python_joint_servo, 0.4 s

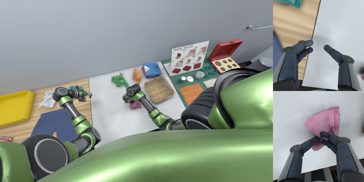R joints -25 -7 107 28 -85 118, 385 -45 853, -1 -15 -99, -3 -99 15, 0, tips 0 -5 143, 12 13 145, -12 12 145. L joints 24 6 100 44 -105 86, 504 324 907, 14 0 -99, 18 -98 3, 28, tips 0 23 146, 12 -22 146, -12 -22 146. Torso joints 697. Base. Camera 93 -16 1682, 42 -12 -90, -27 -96 0
right.servo_j([-0.431, -0.128, 1.873, 0.487, -1.492, 2.054])
right.gripper.move(0.000)
right.move_thumb(0.000, -0.005, 0.143)
right.move_index(0.012, 0.013, 0.145)
right.move_middle(-0.012, 0.012, 0.145)
left.servo_j([0.426, 0.104, 1.744, 0.762, -1.832, 1.494])
left.gripper.move(0.028)
left.move_thumb(0.000, 0.023, 0.146)
left.move_index(0.012, -0.022, 0.146)
left.move_middle(-0.012, -0.022, 0.146)
torso.move(0.697)
base.move(0.000, 0.000, 0.000)

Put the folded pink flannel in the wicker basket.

right.servo_j([-0.408, -0.136, 1.905, 0.500, -1.516, 2.044])
right.move_thumb(0.000, 0.017, 0.130)
right.move_index(0.012, -0.006, 0.137)
right.move_middle(-0.012, -0.006, 0.137)
